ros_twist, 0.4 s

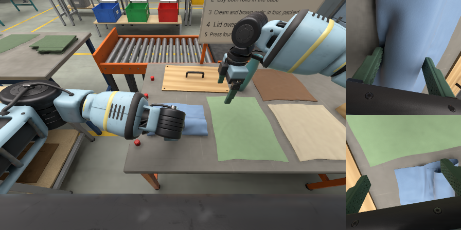R 577 -205 141, -1 0 -100, -100 1 1, 110. L 482 5 35, 53 -1 -84, 84 0 53, 62. Base. Head 0 53. Camera 197 0 477, 60 0 -80, 0 -100 0

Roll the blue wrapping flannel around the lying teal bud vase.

right_twist: {linear: {x: 0.000, y: 0.000, z: 0.000}, angular: {x: 0.00, y: 0.00, z: 0.00}}
right_gripper: {position: 0.110}
left_twist: {linear: {x: -0.001, y: 0.000, z: 0.001}, angular: {x: 0.00, y: 0.00, z: 0.00}}
left_gripper: {position: 0.050}
cmd_vel: {linear: {x: 0.000, y: 0.000}, angular: {z: 0.000}}
head: {pan: 0.00, tilt: 0.00}
